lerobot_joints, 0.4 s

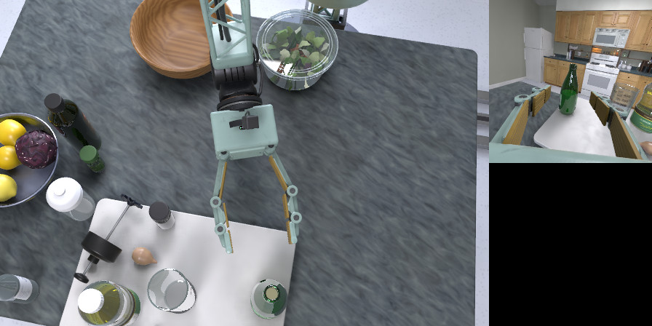R joints 19 60 124 142 83 -3, 908 -82 139, 93 32 -18, 33 -94 1, 105. Torso joints 242. Camera 1081 -74 979, -35 -7 -94, -18 98 -1
{"j1.pos": 18.8, "j2.pos": 60.3, "j3.pos": 124.0, "j4.pos": 142.4, "j5.pos": 83.2, "j6.pos": -3.0, "grip.pos": 59, "t1.pos": 241.5}

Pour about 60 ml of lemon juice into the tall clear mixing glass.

{"j1.pos": 17.9, "j2.pos": 61.5, "j3.pos": 122.2, "j4.pos": 143.3, "j5.pos": 82.6, "j6.pos": -2.6, "grip.pos": 59, "t1.pos": 241.4}
